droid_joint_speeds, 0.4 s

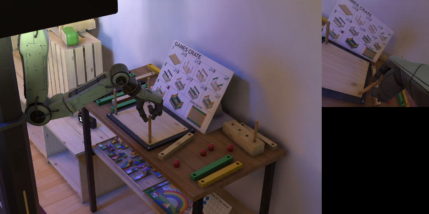R joints 29 -12 131 8 -82 -12, 440 -150 142, 1 -1 -100, 96 -28 1, 6, tips 18 38 148, 24 72 150, 8 54 84, -13 50 74. Torso joints 745. Base. Camera -605 -1615 1289, 51 68 -52, 80 -60 0

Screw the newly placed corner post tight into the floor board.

[0.00, 0.00, 0.00, 0.00, 0.00, 0.00, 1.00, -0.007, 0.025, 0.000, 0.011, -0.024, -0.003, 0.000, 0.000, 0.000, 0.000, 0.000, 0.000, 0.000, 0.000, 0.000, 0.000]
